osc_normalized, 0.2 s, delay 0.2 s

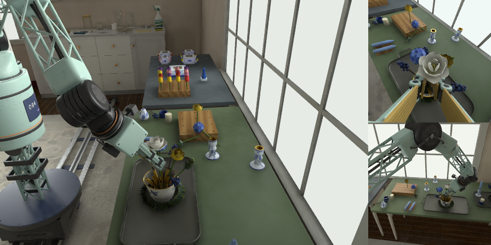R 784 -579 158, 42 40 -82, 71 -70 1, 17. Base. Camera 849 -1296 689, 4 88 -48, 100 -6 -3

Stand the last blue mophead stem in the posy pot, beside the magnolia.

[-0.098, -0.098, 0.192, 0.000, 0.000, 0.000, 0.81, 0.000, 0.000, 0.000]
